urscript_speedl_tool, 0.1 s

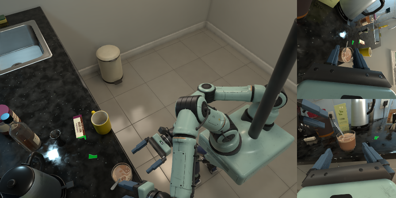R -31 848 327, -79 14 -59, -60 0 80, 94. L -84 768 186, -74 56 36, -12 -65 75, 44. Camera 910, 0 79 61, 100 0 0

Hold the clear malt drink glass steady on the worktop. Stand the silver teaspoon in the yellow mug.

speedl(in_tool([0.004, -0.001, 0.107, 0.00, 0.00, 0.00]), a=5) # right
rq_move(0) # right
speedl(in_tool([-0.005, 0.005, 0.078, 0.00, 0.00, 0.00]), a=5) # left
rq_move(136) # left
